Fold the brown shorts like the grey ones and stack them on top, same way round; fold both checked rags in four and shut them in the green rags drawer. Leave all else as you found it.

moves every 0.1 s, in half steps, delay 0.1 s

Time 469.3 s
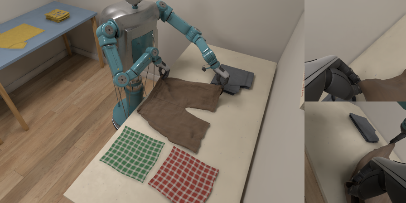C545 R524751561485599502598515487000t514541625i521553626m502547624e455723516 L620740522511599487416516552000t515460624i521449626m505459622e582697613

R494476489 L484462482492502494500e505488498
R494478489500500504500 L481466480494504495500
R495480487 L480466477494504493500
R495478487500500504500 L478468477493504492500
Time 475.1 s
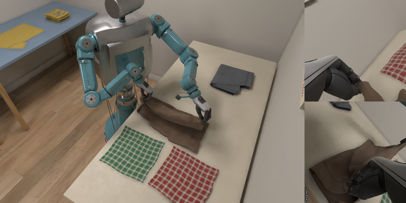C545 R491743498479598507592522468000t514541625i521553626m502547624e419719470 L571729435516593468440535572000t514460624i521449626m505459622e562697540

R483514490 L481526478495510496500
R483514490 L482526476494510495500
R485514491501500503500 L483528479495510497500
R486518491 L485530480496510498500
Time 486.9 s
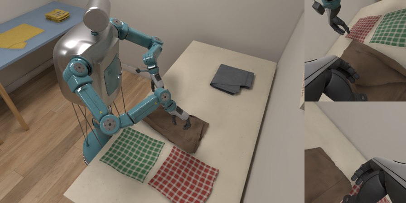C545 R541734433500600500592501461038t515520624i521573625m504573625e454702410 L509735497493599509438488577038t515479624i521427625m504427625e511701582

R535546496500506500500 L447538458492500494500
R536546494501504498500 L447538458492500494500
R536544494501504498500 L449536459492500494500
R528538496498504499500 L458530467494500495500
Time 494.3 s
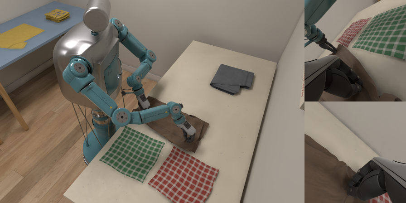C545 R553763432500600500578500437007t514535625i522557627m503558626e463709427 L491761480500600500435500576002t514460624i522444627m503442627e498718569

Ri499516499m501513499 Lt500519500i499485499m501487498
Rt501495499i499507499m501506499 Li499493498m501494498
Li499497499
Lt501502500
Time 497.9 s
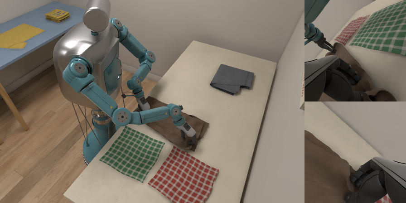C545 R553766432500600500578500437025t515526625i521565626m504566625e463710428 L491766480500600500435500576024t515473625i521435626m504434626e497719569

Rt500506500i500492499m500495500 Lt500494499i500507499m500506499
Rt500506500i500493500m500495500 Lt500496500i500505500m500506500
Rt500507500i500494500m500495500 Lt500496500i500504500m500506500
Rt500508499i500493499m500495500 Lt500496500i500505500m500504499
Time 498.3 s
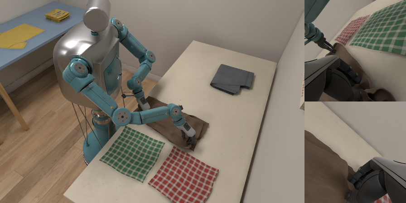C545 R553766432500600500578500437016t515529625i522559626m504560626e463710428 L491766480500600500435500576013t515468624i521442625m504438626e497719569

Rt500509499i500492499m500494500 Lt500495500i500505500m500501499
Rt500504499i499492499m500494500 Lt500495500i500506500
Ri499498499m500494499 Lt500494499i500507499
Ri499499499m500493499 Lt500493499i500508498
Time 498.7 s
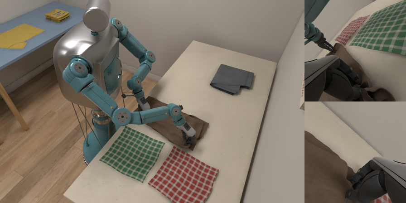C545 R554766433500600500578500437009t514531626i522554627m504554626e464710428 L491766480500600500435500576009t515465625i522445626m504438626e497719569

Ri500500499m500494499 Li499508498
Rt501504499i500501499m500494499 Lt500494499
Rt502517496i499489496m500497498 Lt501492498m500504499
Rt503528490i498482492m501493495 Lt502480492i498514494m501509497
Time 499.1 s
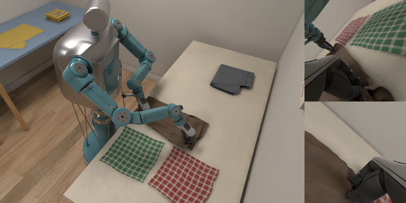C545 R554766432500600500578500437007t514529625i521552626m504550626e464710428 L491766480500600500435500576005t515463625i522449626m504438626e497719569

Rt505537484i498477488m501491493 Lt504469486i497521490m501512495
Rm501491495 Lt504467484i497523489m501511495
hold
hold
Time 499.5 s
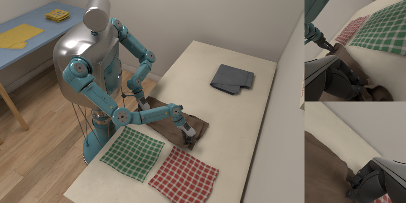C545 R554766433500600500578500437003t514532625i521550626m505550625e464710428 L491766480500600500435500576000t514460624i522449626m505446623e497719569

hold
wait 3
R499498497 L502496501
R497490497498500499500 L501488503
R497476497 L501480503
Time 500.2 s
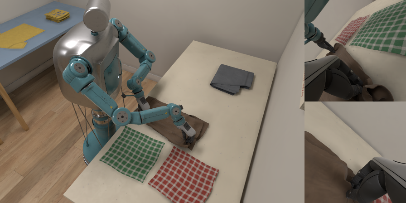C545 R553765432500600500578500437003t514533625i521550626m505550625e463710428 L491765480500600500435500576000t514460624i522449626m505446623e497719569

R498466499497500497500 L499472502
R501460498497500497500 L499468502
R499460497497500497500 L499468502
R500460500497500497500 L501470503500498500500e512486497
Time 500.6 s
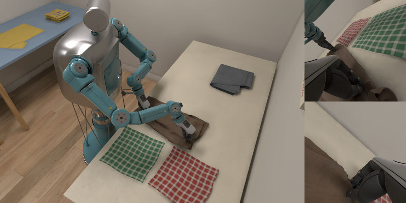C545 R553758432502600498578497437002t514533625i521550625m505551626e462709425 L491760480500600500435500576000t513459624i522450626m505446623e499718569

R503462503497500497500 L502470505
R506462507495498496500 L503474508
R506464511495496496500 L504474511500498500500
R507466514496496494500 L505476513
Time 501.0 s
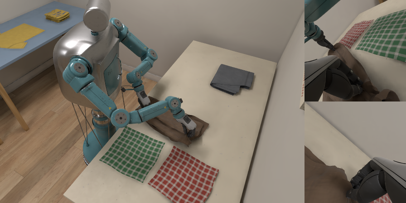C545 R554750433505600495578493438002t514533625i521550625m505551626e463707424 L491754482500600500434500575000t513459624i522450626m505446623e501715569

R509464515496498494500e509486495 L507476514500496500500
R509464515496498494500 L508476512
R509464513497496497500 L506476511502498501500
R509466515497496497500 L506476511502498501500
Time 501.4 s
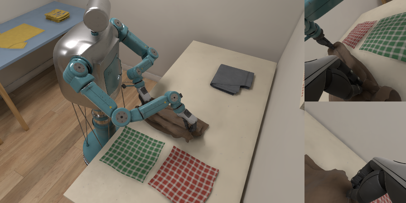C545 R555743436509599493579488440002t514533625i521550625m505551626e465705424 L493748484500600500432500574000t513459624i522450626m505446623e502714571

R510464516496496494500 L505476513500496500500
R509466515496496494500 L507476514500496500500
R509464515496496494500 L507476514
R510464516495496496500 L506476511500498500500
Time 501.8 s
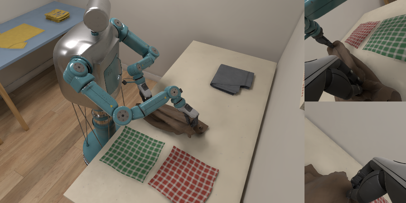C545 R557736439513599491580484442002t514533625i521550625m505551626e466703424 L494744487500600500431500572000t513459624i522450626m505446623e503712572

R510464516495496496500 L506478511500496500500
R508472512497498497500 L504482511
R506480507497498497500 L503486508
R505488504
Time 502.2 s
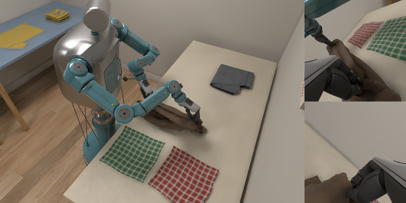C545 R559729442516598489581480445002t514533625i521550625m505551626e468701425 L495739489500600500430500571000t513459624i522450626m505446623e505711573

hold
hold
hold
hold
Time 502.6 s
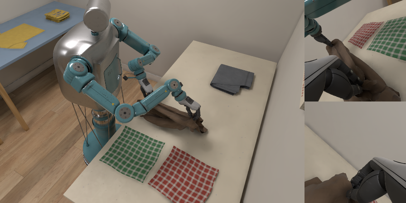C545 R559728443517598488581479445002t514533625i521550625m505551626e468701426 L496738490500600500430500571000t513459624i522450626m505446623e505710573

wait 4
R505494504501500498500 L502496505
R508488512499498497500 L505492513
R514482522496498494500 L510486520e509486518
R518478528496496494500 L513484524
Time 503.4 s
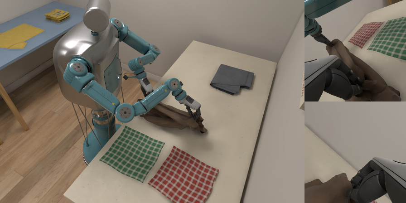C545 R560726444518598488581478446002t514533625i521550625m505551626e470700427 L496737491500600500430500571000t513459624i522450626m505446623e506709575

R521476532496496494500 L516482527
R520474533496496494500 L514482526
R520474533495496491500 L516482527
R521476532495496491500 L516484527
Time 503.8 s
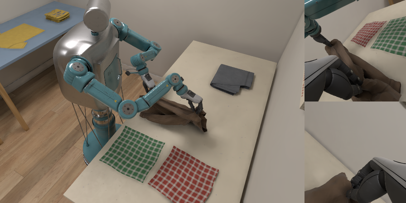C545 R564721451523596486582473449002t515533625i521550625m505551626e473698432 L500733497500600500430500571000t513459624i522450626m505445623e507706581

R521482532496494494500 L516484527
R521486536496494494500e515486520 L515486529
R523492537496492494500 L517490530
R524494538497490492500 L518492533
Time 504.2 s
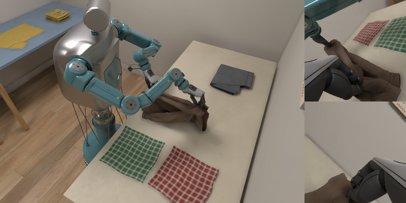C545 R568718457527595484582468452002t515533625i521550625m505551626e475696435 L503730502500600500430500571000t513459624i522450626m505445623e508705586

R524498538497490492500 L518492533
R524496538497492492500 L519492531
R524496540496492494500 L519492531
R523498537496490494500 L517492530
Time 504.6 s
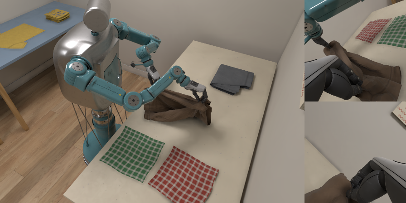C545 R574717467533593484583463459002t515533625i521550625m505551626e478695442 L508728509500600500430500571000t513459624i522450626m505445623e507701596

R519498531498492495500 L514494526
R512498521500494496500 L509496519
R508498510 L505498509
hold
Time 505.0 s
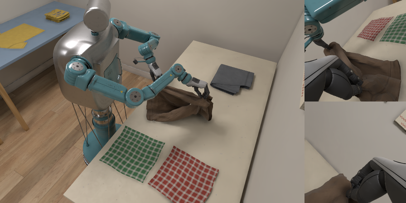C545 R577717472537592484584460464002t515533625i521550625m505551626e479694446 L510727514500600500430500571000t513459624i522450626m505445623e506700601

L500500500
hold
hold
hold
